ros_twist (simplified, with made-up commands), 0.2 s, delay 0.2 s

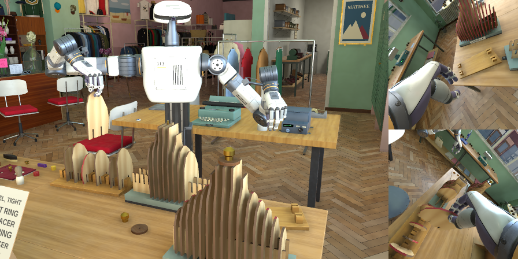R 414 -279 422, -1 1 -100, 25 97 1, 2, tips 15 41 124, 21 59 125, 3 57 124, -10 40 67, -22 39 60. L 440 440 293, 0 0 -100, -98 -17 0, 23, tips 15 -28 124, 23 -66 126, 6 -66 125, -10 -40 66, -21 -39 59. Base. Camera 1792 227 637, -96 -7 -26, -7 100 -1

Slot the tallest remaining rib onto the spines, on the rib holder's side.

right_twist: {linear: {x: 0.057, y: 0.197, z: -0.052}, angular: {x: 0.03, y: 0.02, z: 0.00}}
right_gripper: {position: 0.000}
right_thumb: {thumb_x: 0.000, thumb_y: 0.000, thumb_z: 0.000}
right_index: {index_x: 0.000, index_y: 0.000, index_z: 0.000}
right_middle: {middle_x: 0.000, middle_y: 0.000, middle_z: 0.000}
right_ring: {ring_x: 0.000, ring_y: 0.000, ring_z: 0.000}
right_little: {little_x: 0.000, little_y: 0.000, little_z: 0.000}
left_twist: {linear: {x: 0.000, y: 0.000, z: 0.000}, angular: {x: 0.00, y: 0.00, z: 0.00}}
left_gripper: {position: 0.023}
left_thumb: {thumb_x: 0.000, thumb_y: 0.000, thumb_z: 0.000}
left_index: {index_x: 0.000, index_y: 0.000, index_z: 0.000}
left_middle: {middle_x: 0.000, middle_y: 0.000, middle_z: 0.000}
left_ring: {ring_x: 0.000, ring_y: 0.000, ring_z: 0.000}
left_little: {little_x: 0.000, little_y: 0.000, little_z: 0.000}
cmd_vel: {linear: {x: 0.000, y: 0.000}, angular: {z: 0.00}}
